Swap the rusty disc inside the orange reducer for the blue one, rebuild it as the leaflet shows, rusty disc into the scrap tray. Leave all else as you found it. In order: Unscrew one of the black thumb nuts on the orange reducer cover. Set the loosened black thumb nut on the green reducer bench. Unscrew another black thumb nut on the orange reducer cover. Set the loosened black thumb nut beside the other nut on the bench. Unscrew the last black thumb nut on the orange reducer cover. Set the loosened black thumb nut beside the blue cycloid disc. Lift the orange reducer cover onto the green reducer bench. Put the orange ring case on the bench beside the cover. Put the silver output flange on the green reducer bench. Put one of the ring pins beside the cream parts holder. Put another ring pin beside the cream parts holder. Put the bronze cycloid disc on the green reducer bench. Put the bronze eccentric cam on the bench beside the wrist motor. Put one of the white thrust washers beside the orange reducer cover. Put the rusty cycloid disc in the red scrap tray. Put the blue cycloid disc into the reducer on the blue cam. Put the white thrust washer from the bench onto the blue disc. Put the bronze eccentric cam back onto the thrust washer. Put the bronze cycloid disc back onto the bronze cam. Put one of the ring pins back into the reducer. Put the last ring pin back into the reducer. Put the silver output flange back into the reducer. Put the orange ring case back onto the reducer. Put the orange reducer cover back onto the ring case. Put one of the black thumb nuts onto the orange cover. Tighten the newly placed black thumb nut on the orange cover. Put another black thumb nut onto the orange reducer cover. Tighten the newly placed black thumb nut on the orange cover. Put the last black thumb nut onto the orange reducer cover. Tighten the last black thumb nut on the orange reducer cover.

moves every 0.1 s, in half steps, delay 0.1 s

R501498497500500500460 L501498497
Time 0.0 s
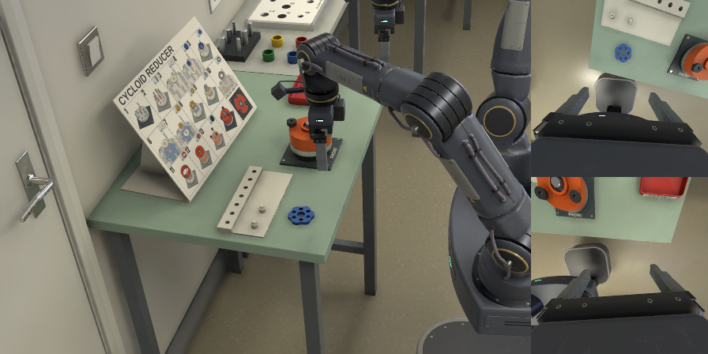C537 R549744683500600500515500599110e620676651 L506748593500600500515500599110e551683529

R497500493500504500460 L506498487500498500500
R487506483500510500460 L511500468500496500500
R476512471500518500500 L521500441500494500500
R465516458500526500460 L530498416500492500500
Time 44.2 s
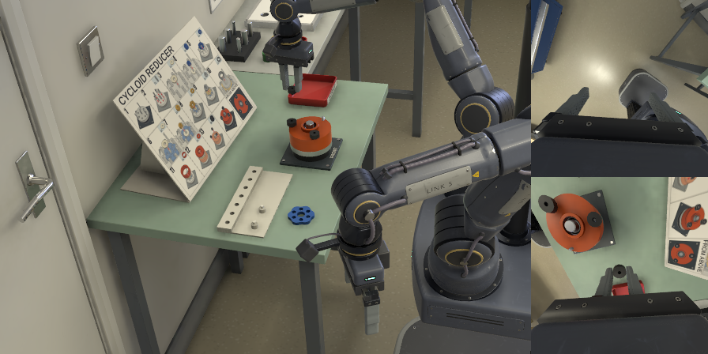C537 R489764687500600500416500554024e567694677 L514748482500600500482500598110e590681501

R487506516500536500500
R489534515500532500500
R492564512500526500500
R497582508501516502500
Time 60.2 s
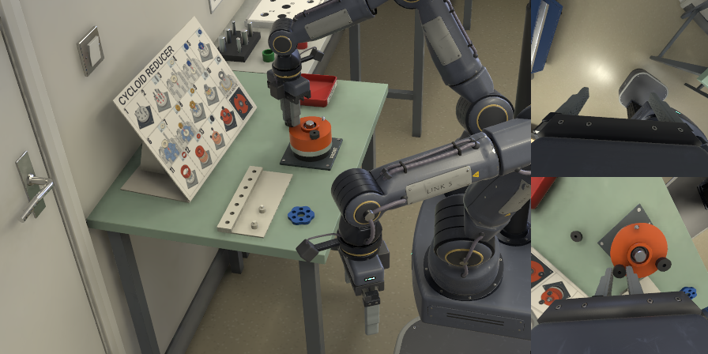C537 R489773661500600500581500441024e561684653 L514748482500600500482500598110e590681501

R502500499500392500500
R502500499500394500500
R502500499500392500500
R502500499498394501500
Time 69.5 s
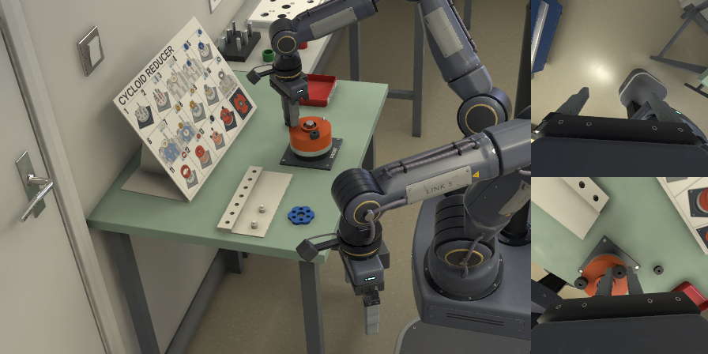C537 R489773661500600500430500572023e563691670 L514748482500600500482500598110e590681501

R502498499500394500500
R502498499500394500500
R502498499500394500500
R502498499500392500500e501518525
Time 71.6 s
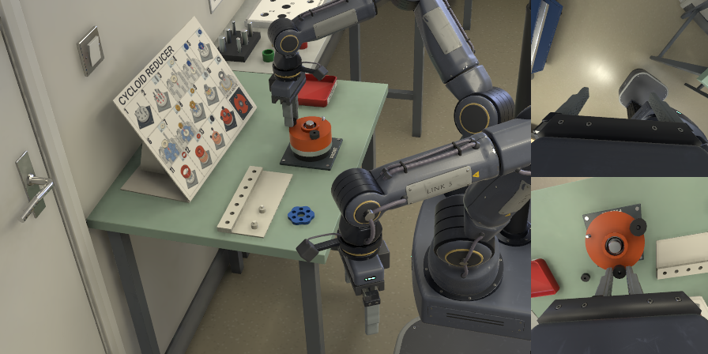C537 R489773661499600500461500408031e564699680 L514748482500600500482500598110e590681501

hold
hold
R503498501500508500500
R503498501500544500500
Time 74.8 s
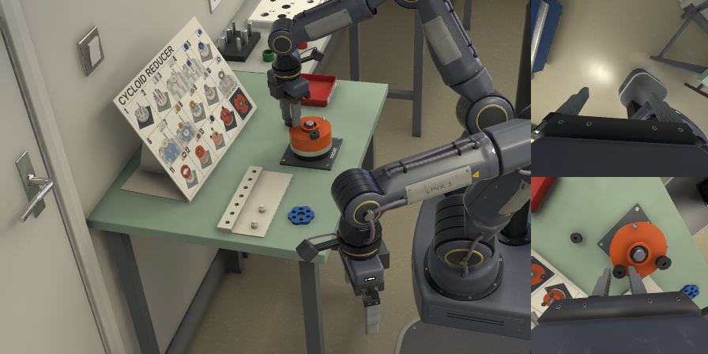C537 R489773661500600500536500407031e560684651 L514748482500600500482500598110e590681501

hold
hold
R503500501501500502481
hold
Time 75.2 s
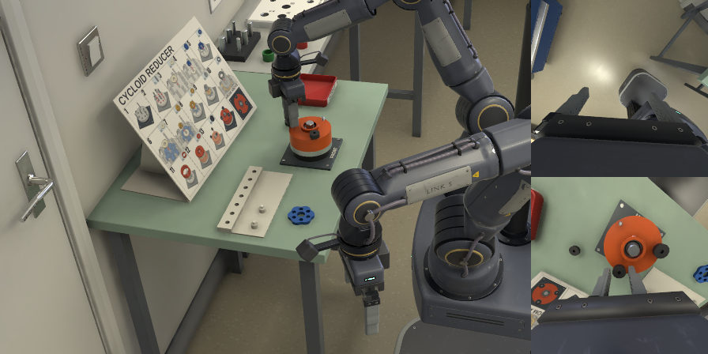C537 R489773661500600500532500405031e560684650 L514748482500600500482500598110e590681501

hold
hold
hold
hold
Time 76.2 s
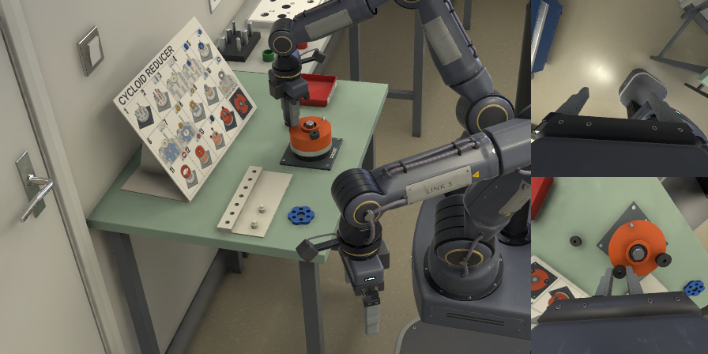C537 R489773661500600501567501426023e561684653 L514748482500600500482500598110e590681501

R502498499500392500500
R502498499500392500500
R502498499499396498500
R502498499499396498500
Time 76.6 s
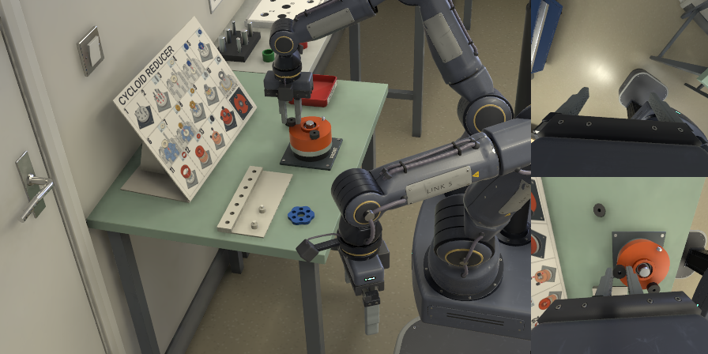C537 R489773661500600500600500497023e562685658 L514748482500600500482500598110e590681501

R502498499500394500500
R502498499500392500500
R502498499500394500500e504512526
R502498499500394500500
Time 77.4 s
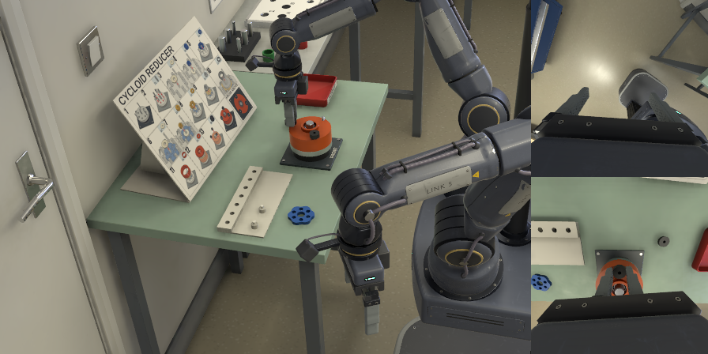C537 R489773661500600500492500600023e563689667 L514748482500600500482500598110e590681501

R502498499500394500500
R502496499500396500500
R502496499500392500500
R502496499501392502500
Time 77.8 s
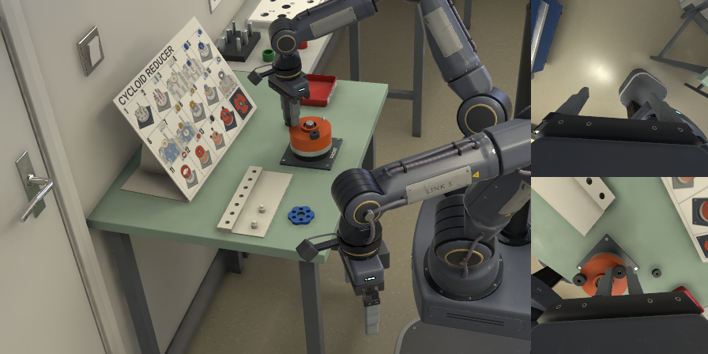C537 R489773661500600500430500571023e564692671 L514748482500600500482500598110e590681501

R502496499501394502500
R502496499500394500500e500516523
R502496499500394500500
R502496499500394500500
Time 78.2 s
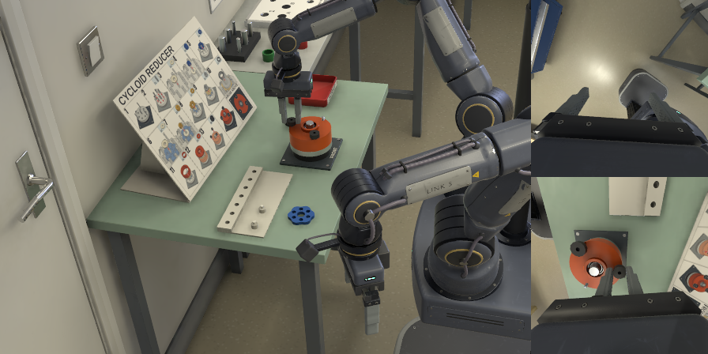C537 R489773661500600500400500500023e564695675 L514748482500600500482500598110e590681501

R502496499500394500500
R502496499500394500500
R502496499500394500500
R502496499500400500500
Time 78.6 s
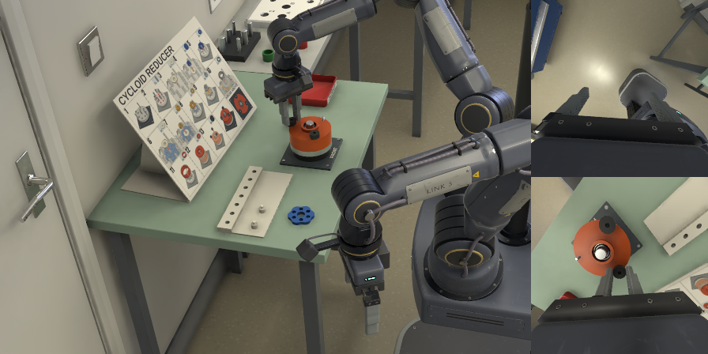C537 R489773661500600500437500422023e564698679 L514748482500600500482500598110e590681501

R502496499500438500500
R502496499500478500500
hold
hold
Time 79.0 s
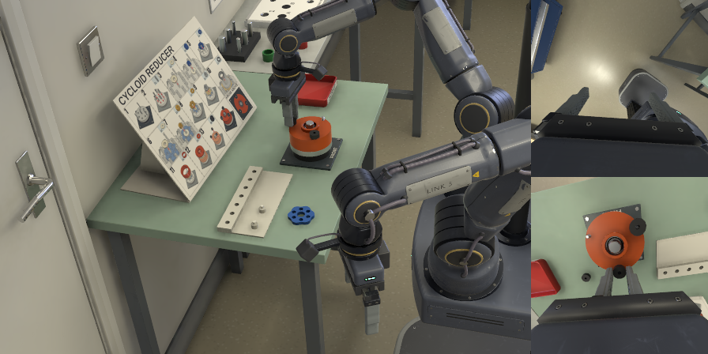C537 R489773661500600500461500408023e563699680 L514748482500600500482500598110e590681501

hold
hold
hold
R502494499
hold
hold
R502494499500500500510
R502494499500500500508
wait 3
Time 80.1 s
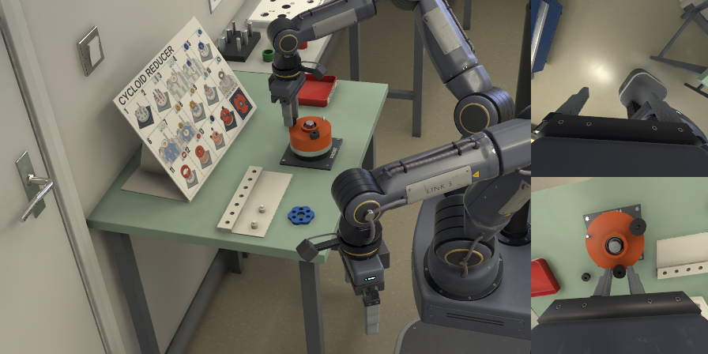C537 R489772661500600500461500408033e564699680 L514748482500600500482500598110e590681501

hold
R502500499500524500500
R502500499500566500500e502494495
R503498501500596500500
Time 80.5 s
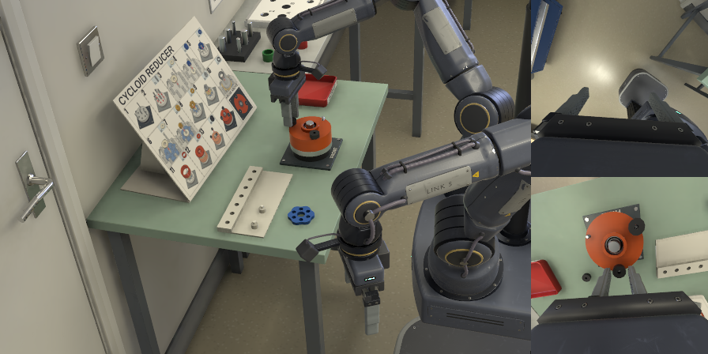C537 R489772661500600500449500414031e563698679 L514748482500600500482500598110e590681501

R503500501500606500500
R502498499500606500500
R502498499500608500500
R503498501500608500500
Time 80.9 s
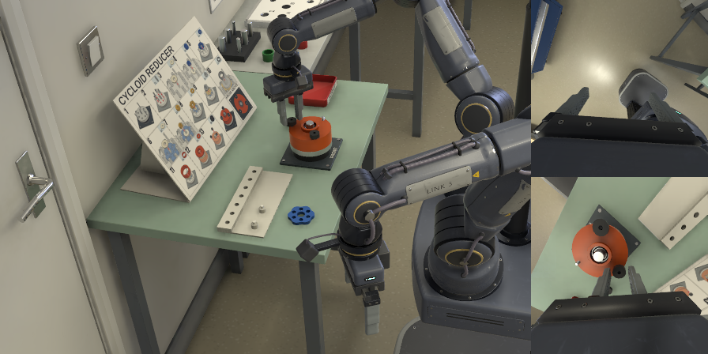C537 R489772661500600500403500475031e564695675 L514748482500600500482500598110e590681501

R502500499501604502500
R502498499500604500500
R502498499500606500500
R503498501500606500500
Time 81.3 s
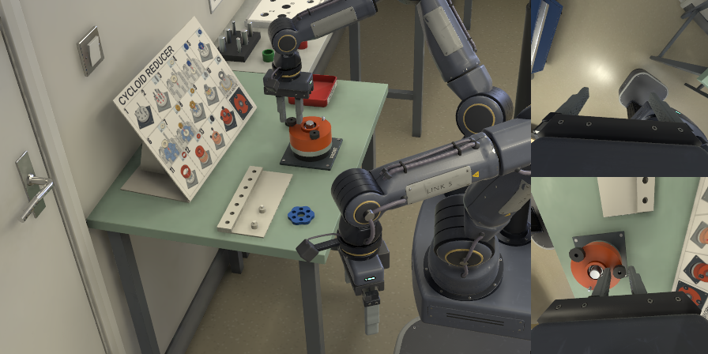C537 R489772661500600500420500560031e563691671 L514748482500600500482500598110e590681501

R504498500500606500500e500492487
R502498499500608500500
R503500501500608500500
R502498499500608500500
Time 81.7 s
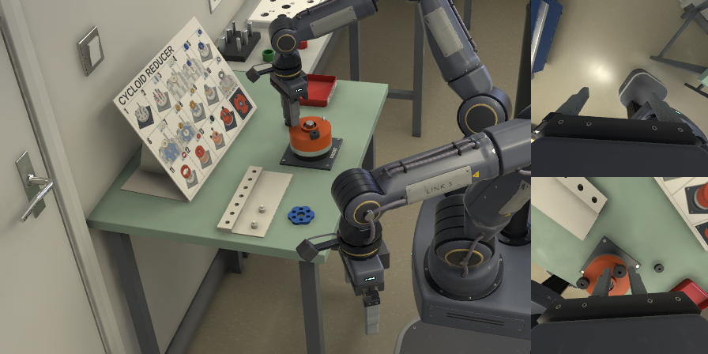C537 R489772661500600500476500597031e563689667 L514748482500600500482500598110e590681501

R502498499500606500500
R502498499500606500500
R503498501500608500500
R503498501500608500500
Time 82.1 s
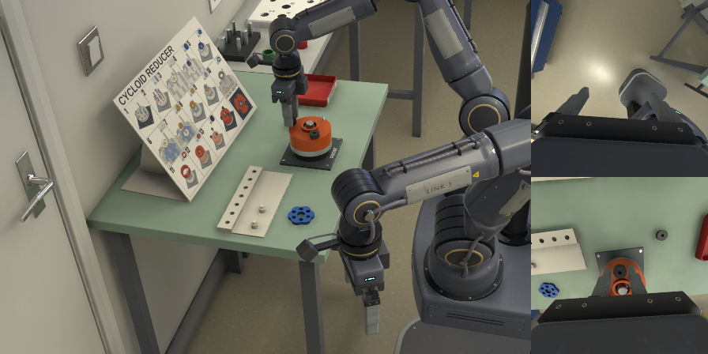C537 R489772661500600500552500585031e563687663 L514748482500600500482500598110e590681501

R502498499501606502500
R502498499501604502500
R503498501500606500500
R503500501500608500500
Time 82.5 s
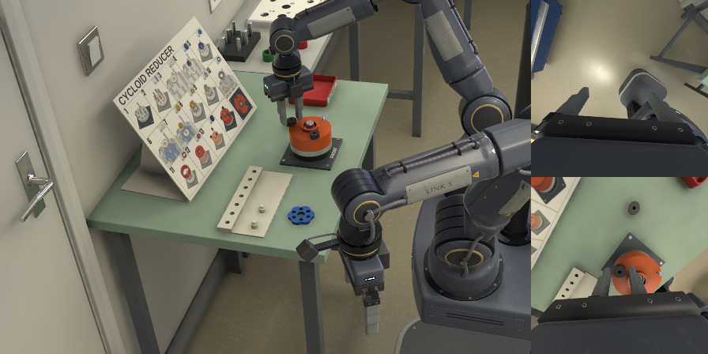C537 R489772661500600500598500522031e562685658 L514748482500600500482500598110e590681501

R502500499500604500500
R502498499500604500500e497496486
R502498499500606500500
R503498501500606500500
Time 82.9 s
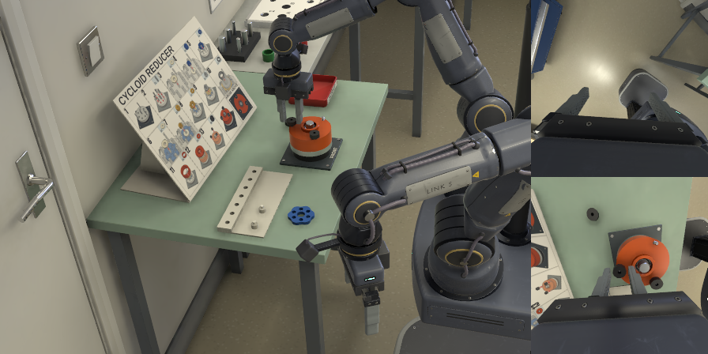C537 R489772661500600500578500438031e561684654 L514748482500600500482500598110e590681501

R502498499501606502500
R503498501501584502500
R503500501500542500500
hold
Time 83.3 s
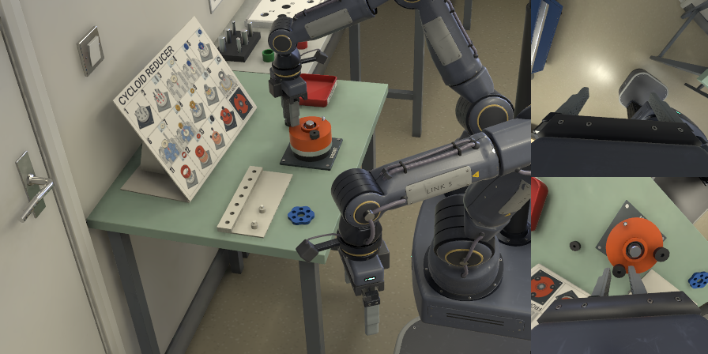C537 R489772661500600500532500405031e560684650 L514748482500600500482500598110e590681501

R502498499
R502498499500498500481
hold
hold
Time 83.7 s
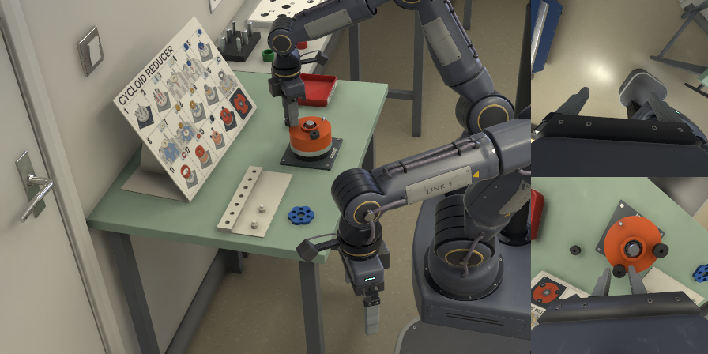C537 R489772661500600500532500405031e560684650 L514748482500600500482500598110e590681501

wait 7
R503500501
hold
hold
R504502500500458500500
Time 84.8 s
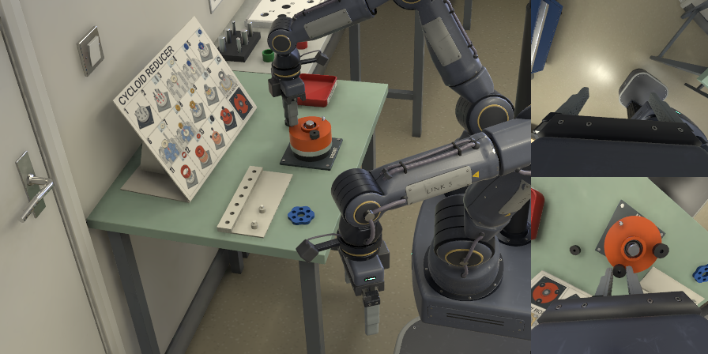C537 R489772661500600500532500405023e560684650 L514748482500600500482500598110e590681501

R504500500500414500500
R503500501500396500500
R503500501500396500500
R503500501500396500500
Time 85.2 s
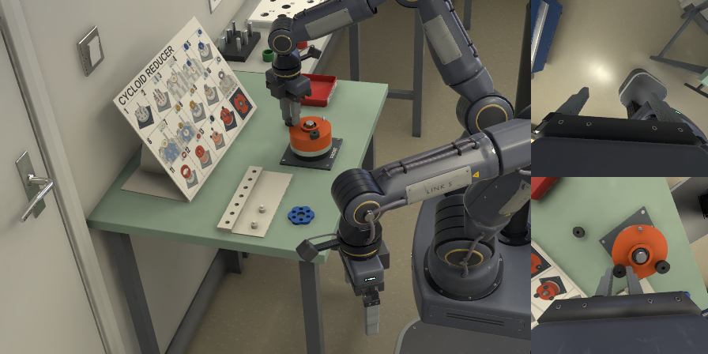C537 R489772661500600500585500448023e561684654 L514748482500600500482500598110e590681501

R503500501500396500500
R503500501500398500500
R503500501500394500500
R503500501500396500500
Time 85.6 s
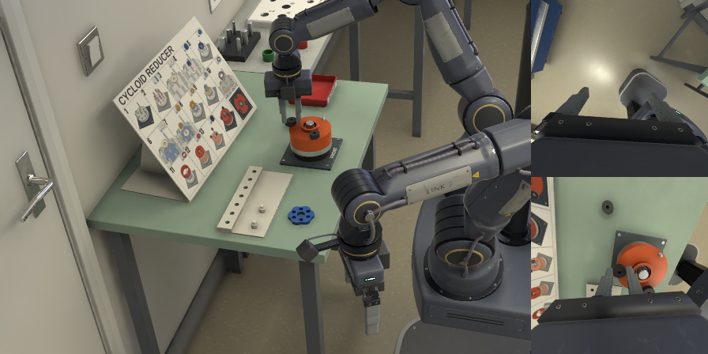C537 R489772661500600500597500523023e562686659 L514748482500600500482500598110e590681501

R503500501500394500500e504512526
R503500501500398500500
R503500501500396500500
R502500499500394500500
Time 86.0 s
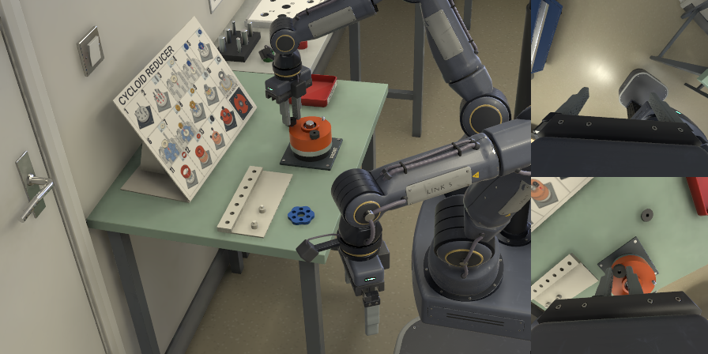C537 R489772661500600500553500585023e563688664 L514748482500600500482500598110e590681501

R502500499500396500500
R502500499500398500500
R502500499500398500500
R502500499500396500500
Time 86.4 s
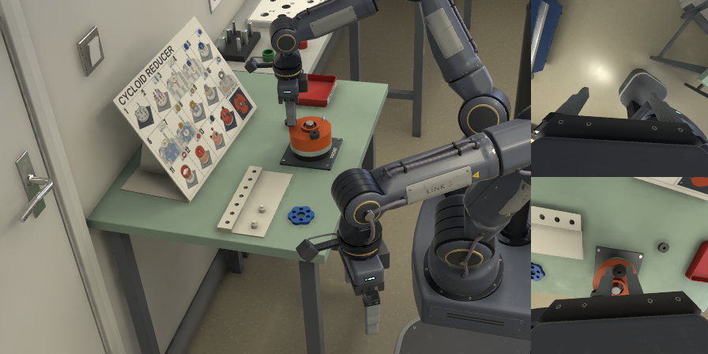C537 R489772661500600500488500599023e564689667 L514748482500600500482500598110e590681501

R502500499500396500500
R502500499500396500500
R502500499500396500500
R502500499500392500500e498516524
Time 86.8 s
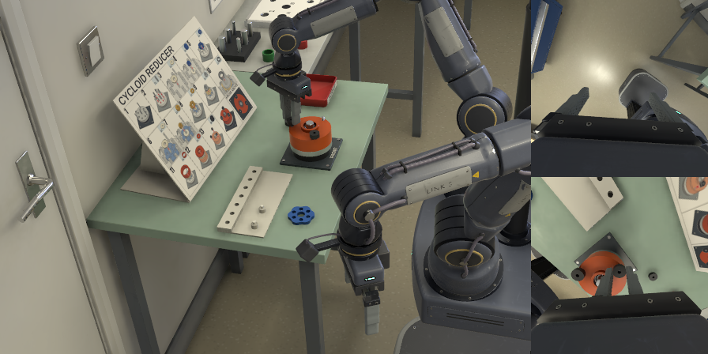C537 R489772661500600500422500562023e564692671 L514748482500600500482500598110e590681501

R502498499500390500500
R502498499500390500500
R502498499500390500500
R502496499500388500500
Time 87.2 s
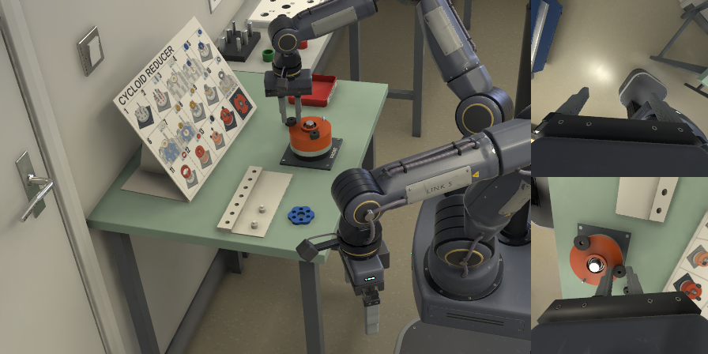C537 R489772661500600500403500475023e564695676 L514748482500600500482500598110e590681501

R504496499500388500500
R502496499500390500500
R502498499500396500500e498520522
R502498499500434500500
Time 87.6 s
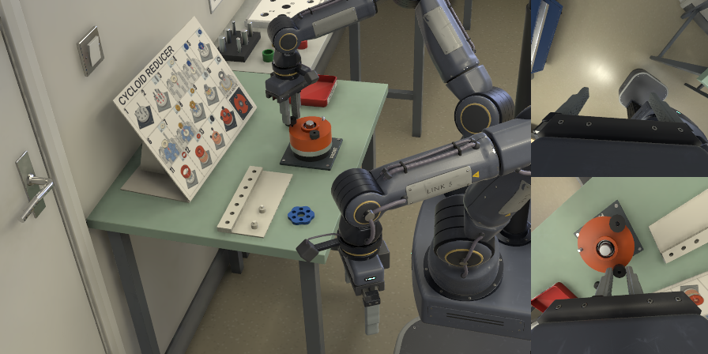C537 R489771661500600500444500417023e564698680 L514748482500600500482500598110e590681501

hold
hold
hold
R502490499
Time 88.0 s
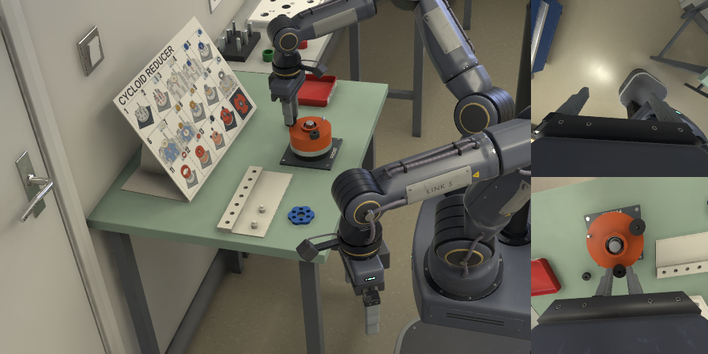C537 R489771661500600500461500408023e564699681 L514748482500600500482500598110e590681501

R502484499
R502482499
R503486501
hold
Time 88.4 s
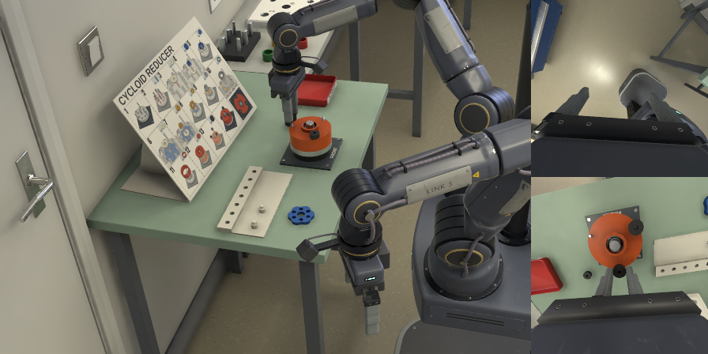C537 R489768661500600500461500408023e564698680 L514748482500600500482500598110e590681501

R502496499
hold
hold
R501484502500504500500
R500472504500510500500
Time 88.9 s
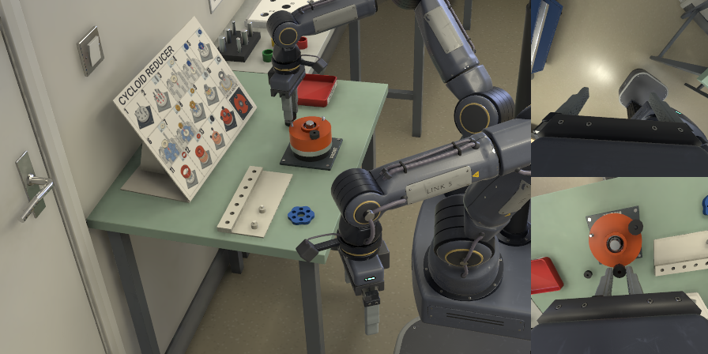C537 R489766662500600500459500409023e564698680 L514748482500600500482500598110e590681501

R496478506500522500500
R493492509500532500500
R492498512500536500500
R490498512500538500500
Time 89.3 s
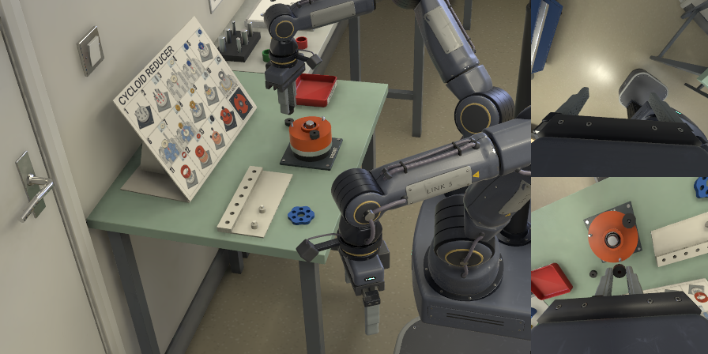C537 R487764664500600500439500421023e564697678 L514748482500600500482500598110e590681501

R491498510500538500500
R492498512500538500500
R492498512501538502500
R492500512501538502500
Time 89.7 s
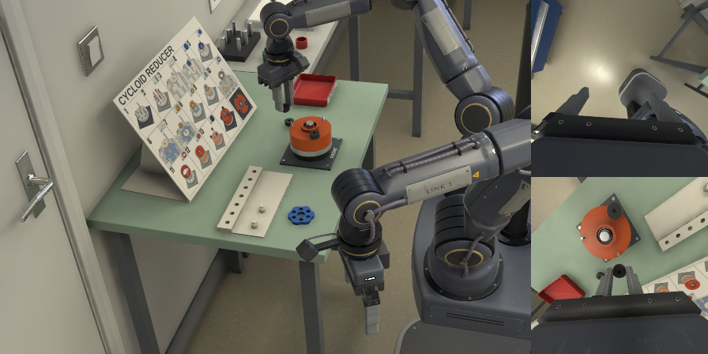C537 R484764666500600500419500442023e562697677 L514748482500600500482500598110e590681501

R492500512500536500500
R492498512500536500500
R490498512500538500500
R491498510500538500500
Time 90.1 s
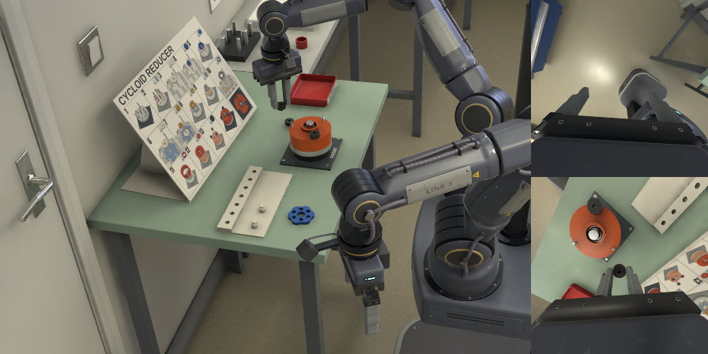C537 R482764668500600500407500463023e560698676 L514748482500600500482500598110e590681501

R491498510500536500500
R492500512500538500500
R492500512500538500500
R491498510500536500500
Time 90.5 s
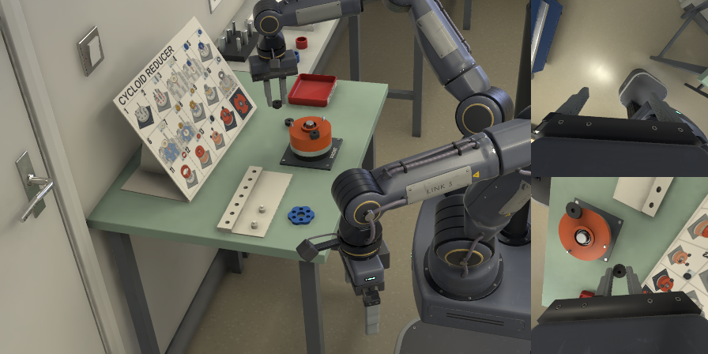C537 R480764671500600500400500494023e558698675 L514748482500600500482500598110e590681501

R491498510501536502500
R492498512501538502500
R492498512500538500500
R492500512500536500500
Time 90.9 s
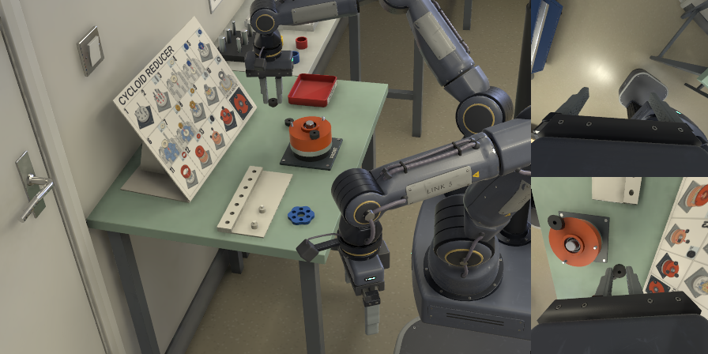C537 R478764673500600500402500522023e556699674 L514748482500600500482500598110e590681501

R490500512500536500500e488510502
R490498512500538500500
R492498512500538500500
R493498509500536500500
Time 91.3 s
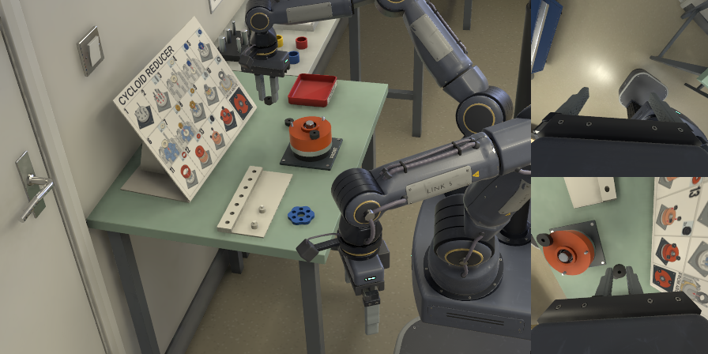C537 R475764676500600500413500549023e554700674 L514748482500600500482500598110e590681501

R491500510500536500500
R492506512500536500500
R493536509500532500500
R494566507501524502500
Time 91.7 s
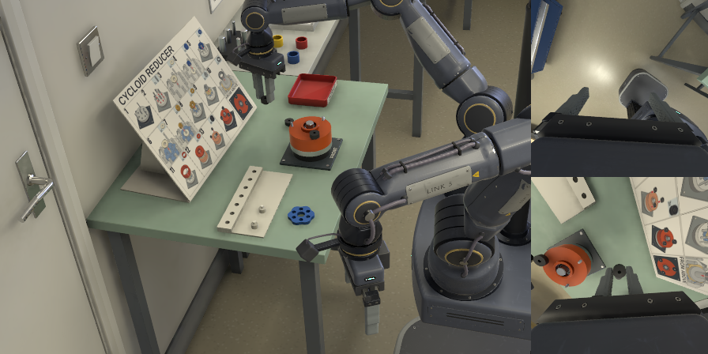C537 R473770678500600500427500569023e551702673 L514748482500600500482500598110e590681501

R498584505501514502500
R501586502500506500500
R503578501
R502560499
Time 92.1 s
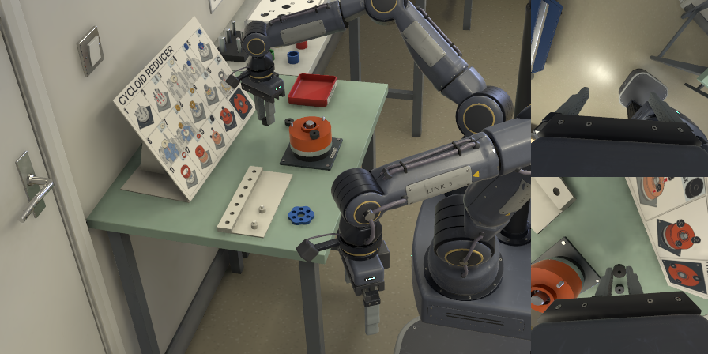C537 R473787678501600500431500572023e548707675 L514748482500600500482500598110e590681501

R502540499
R502522499
R502508499
hold
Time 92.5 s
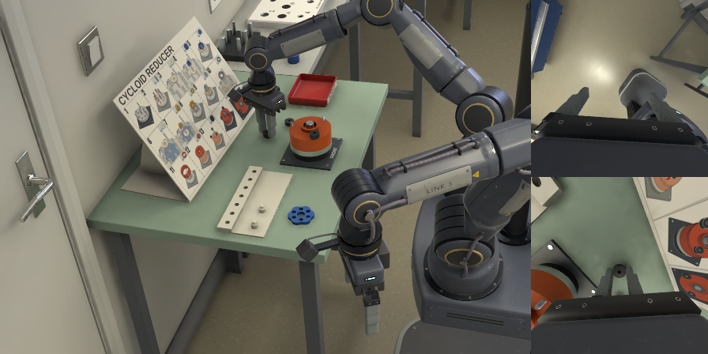C537 R473792678500600500430500572023e547708676 L514748482500600500482500598110e590681501

hold
R503500501500500500510
hold
hold
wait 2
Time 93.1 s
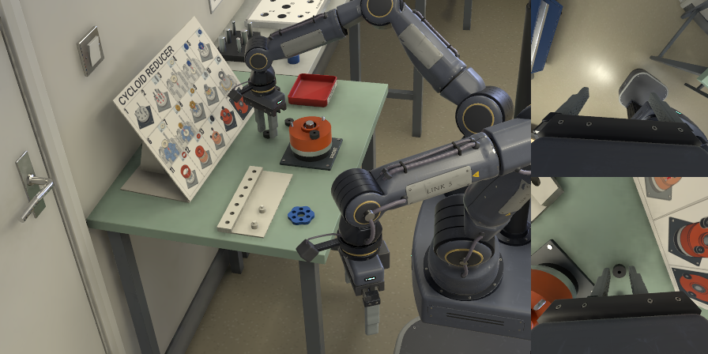C537 R473792678500600500430500572033e547709676 L514748482500600500482500598110e590681501

hold
R502488499
R502466499
R500442500
R500422500
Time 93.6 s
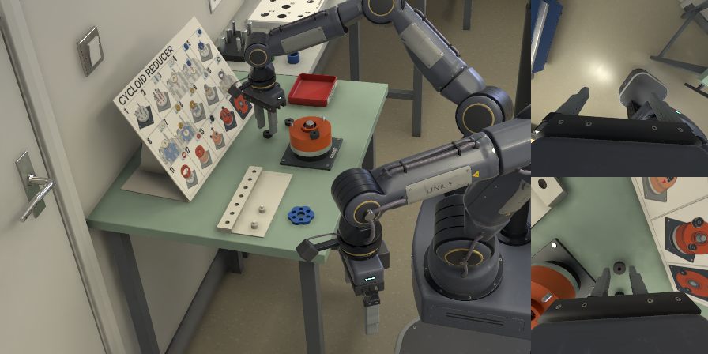C537 R473786678500600500431500572033e548706675 L514748482500600500482500598110e590681501

R505414496500506500500
R511416489500516500500
R517436483500526500500
R521464477500534500500e523478493
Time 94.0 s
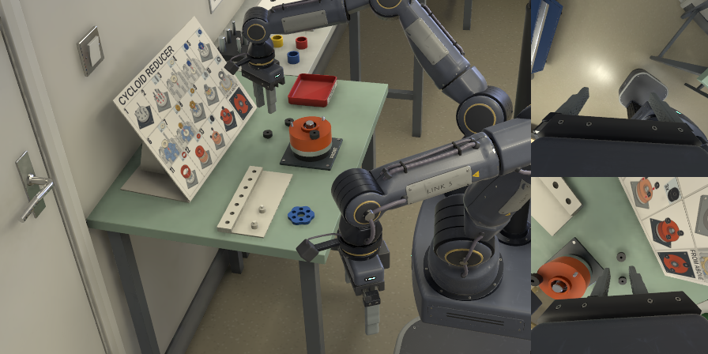C537 R475768676500600500442500581033e552700672 L514748482500600500482500598110e590681501

R525488476500538500500
R525496476500538500500
R525496476500538500500
R525498476498538501500
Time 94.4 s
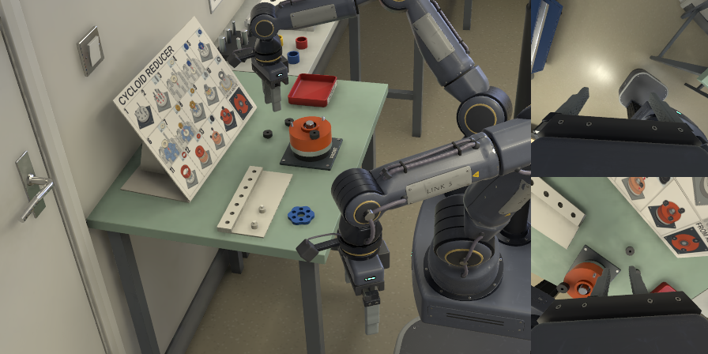C537 R479767671500600500464500593033e557695670 L514748482500600500482500598110e590681501

R525500476498538501500
R525500476500538500500
R525498476499538498500
R525498476499538498500
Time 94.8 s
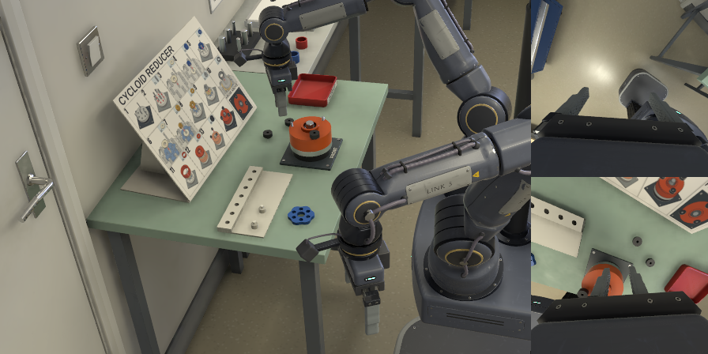C537 R484767666500600500492500600033e561691668 L514748482500600500482500598110e590681501

R525498476500538500500
R524498474500538500500
R525498476500538500500
R525500476500538500500
